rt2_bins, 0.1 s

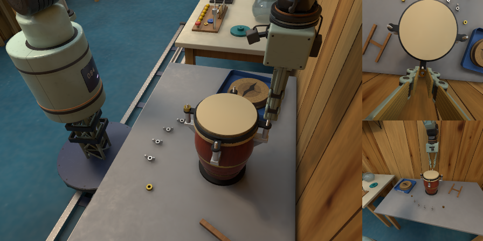R 818 -353 987, 1 0 -100, 21 98 0, 19. Base. Camera 678 -870 1470, -13 68 -72, 99 13 -7

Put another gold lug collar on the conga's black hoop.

0 128 128 124 128 128 128 238 128 128 128
